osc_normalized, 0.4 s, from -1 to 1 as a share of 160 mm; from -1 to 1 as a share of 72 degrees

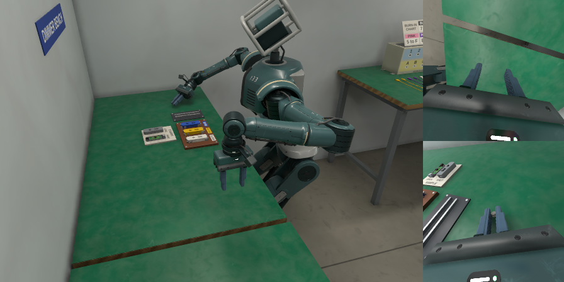R 502 -412 825, 66 58 -48, 66 -75 1, 11. L 250 518 942, 0 0 -100, 96 27 0, 50. Base. Camera 330 1313 1560, -2 -86 -50, -100 4 -2

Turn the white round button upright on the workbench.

[-0.001, -0.003, -0.025, 0.009, -0.013, -0.001, 0.84, 0.000, 0.000, 0.000, 0.000, 0.000, 0.000, 0.08, 0.000, 0.000, 0.000]
